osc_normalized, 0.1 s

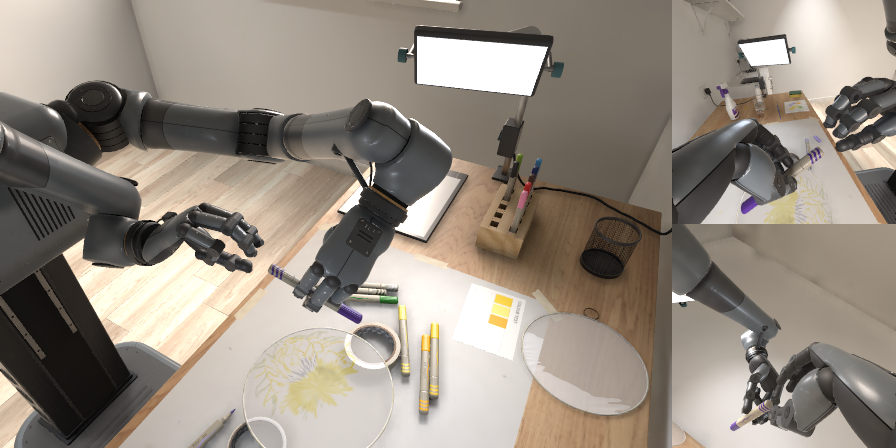R 492 111 259, 91 18 -37, 37 8 93, 30, tips 17 24 123, 26 70 125, 6 70 124, -13 40 66. L 582 130 224, -48 -10 -87, -20 98 0, 11, tips 17 -32 124, 25 -60 125, 6 -59 125, -13 -41 61. Camera 831 -209 686, -40 65 -64, 86 50 -2

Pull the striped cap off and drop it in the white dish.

[0.000, 0.000, 0.000, 0.000, 0.000, 0.000, 0.39, 0.000, 0.000, 0.000, 0.000, 0.000, 0.000, 0.000, 0.000, 0.000, 0.000, 0.000, 0.000, 0.000, 0.000, 0.000, 0.000, 0.000, 0.000, 1.00, 0.000, 0.000, 0.000, 0.000, 0.000, 0.000, 0.000, 0.000, 0.000, 0.000, 0.000, 0.000]
